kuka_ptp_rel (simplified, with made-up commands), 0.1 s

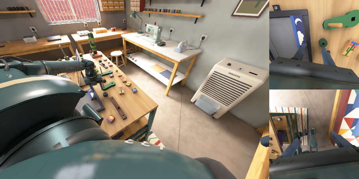R joints 114 57 -93 122 -70 97 -114, 356 -216 319, 0 0 -100, 0 -100 0, 110. L joints 94 100 -114 93 -92 70 52, 297 588 86, 1 0 -100, 85 -53 1, 54. Torso joints 412. Base. Head 39 44. Camera 93 52 564, 56 46 -69, 64 -77 0

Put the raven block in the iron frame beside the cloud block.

L: PTP_REL {A1 -0.60, A2 -3.61, A3 0.37, A4 -0.16, A5 0.30, A6 -0.23, A7 -3.89}
